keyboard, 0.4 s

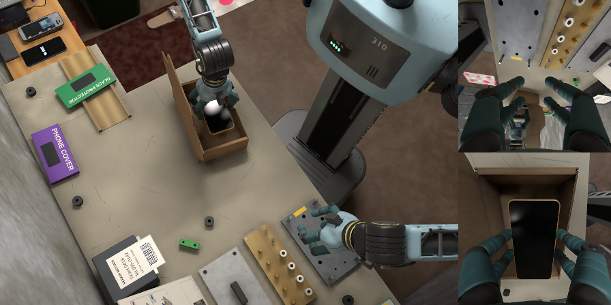R 12 1023 566, 0 100 0, 93 0 37, 62, tips 18 -40 131, 19 39 131, -19 38 131, -19 -41 131. L 237 942 222, -34 88 33, -70 0 -72, 30, tips 19 23 131, 19 -23 131, -19 -23 131, -19 23 131. Base. Camera 1114, 5 92 39, 100 -5 0

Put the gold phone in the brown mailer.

R> a4 f16 x15
